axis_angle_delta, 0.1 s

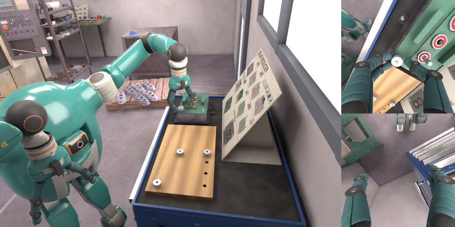R 367 -149 1074, 0 0 -100, 0 100 0, 126, tips 0 -75 146, 12 74 147, -12 74 147. L 338 406 1040, 0 0 -100, 54 84 0, 26, tips 0 22 145, 12 -21 147, -12 -21 146. Base. Camera 842 -281 1534, -54 66 -52, 80 59 -8

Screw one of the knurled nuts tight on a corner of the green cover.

right position: 0.0 0.0 0.0; index: 0.0 0.0 0.0; middle: 0.0 0.0 0.0
left position: -0.1 0.0 0.0; rotation: 0.00 0.00 1.00 27.5; gripper: 2.7; thumb: 0.0 0.0 0.0; index: 0.0 0.0 0.0; middle: 0.0 0.0 0.0
base: 0.0 0.0 0.0
